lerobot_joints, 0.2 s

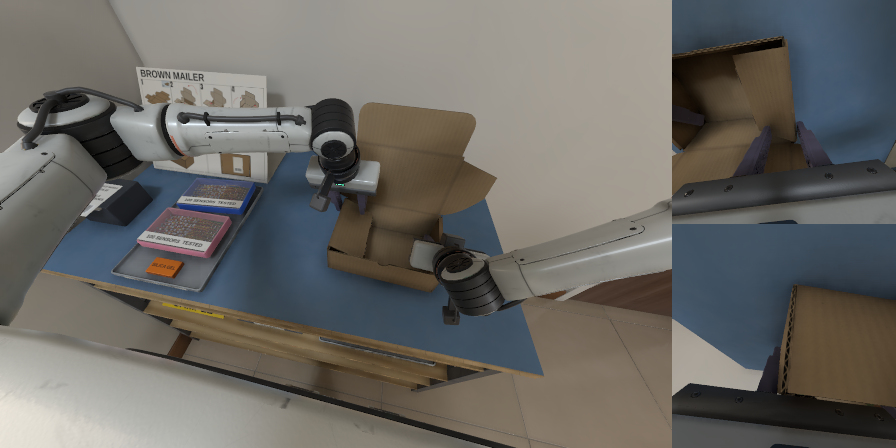R joints 104 24 -138 125 -156 74 -50, 509 -149 28, 77 -5 -64, 6 100 -1, 14. L joints 89 27 -92 101 69 -78 74, 529 61 85, 36 -9 -93, 6 100 -7, 47. Torso joints 315. Base. Head 12 50. Camera 144 16 479, 63 13 -77, 21 -98 0
{"right_j1.pos": 104.2, "right_j2.pos": 24.3, "right_j3.pos": -138.0, "right_j4.pos": 124.9, "right_j5.pos": -155.9, "right_j6.pos": 73.7, "right_j7.pos": -49.5, "right_grip.pos": 11, "left_j1.pos": 89.2, "left_j2.pos": 27.3, "left_j3.pos": -91.5, "left_j4.pos": 101.4, "left_j5.pos": 69.5, "left_j6.pos": -77.9, "left_j7.pos": 73.8, "left_grip.pos": 37, "t1.pos": 314.5, "forward.pos": 0.0, "left.pos": 0.0, "turn_left.pos": 0.0, "pan.pos": 12.0, "tilt.pos": 50.1}

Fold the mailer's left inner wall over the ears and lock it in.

{"right_j1.pos": 102.7, "right_j2.pos": 23.6, "right_j3.pos": -138.2, "right_j4.pos": 124.1, "right_j5.pos": -157.5, "right_j6.pos": 75.0, "right_j7.pos": -48.7, "right_grip.pos": 10, "left_j1.pos": 89.2, "left_j2.pos": 26.4, "left_j3.pos": -96.3, "left_j4.pos": 106.7, "left_j5.pos": 59.0, "left_j6.pos": -78.1, "left_j7.pos": 81.8, "left_grip.pos": 29, "t1.pos": 314.1, "forward.pos": 0.0, "left.pos": 0.0, "turn_left.pos": 0.0, "pan.pos": 12.0, "tilt.pos": 50.0}
